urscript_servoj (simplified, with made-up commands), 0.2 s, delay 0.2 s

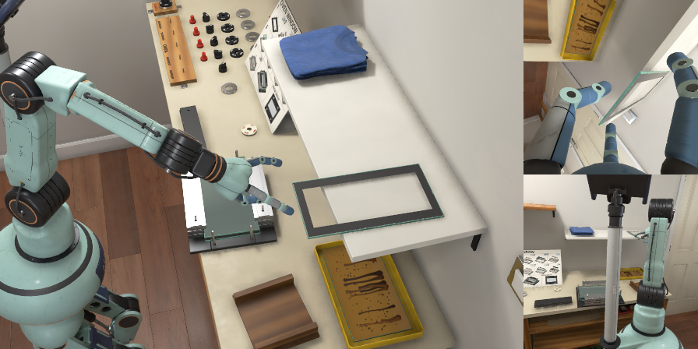R joints 36 2 101 45 37 -58, 517 -246 425, 72 -5 -69, 69 -6 72, 98, tips 0 -8 146, 71 41 146, -71 41 147. Torso joints 284. Base. Camera 318 -1151 1491, 14 67 -73, 97 -23 -3
servoj([0.6278, 0.0314, 1.7631, 0.7806, 0.6519, -1.0042])
rq_move(79)
set_thumb([0.000, -0.008, 0.146])
set_index([0.071, 0.041, 0.146])
set_middle([-0.071, 0.041, 0.147])
set_torso([0.284])
set_base([0.000, 0.000, 0.0000])

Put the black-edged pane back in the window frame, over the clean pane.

servoj([0.7555, 0.0603, 1.6949, 0.9834, 0.7233, -1.2257])
rq_move(78)
set_thumb([0.000, -0.008, 0.147])
set_middle([-0.071, 0.041, 0.146])
set_base([0.000, 0.000, -0.0001])
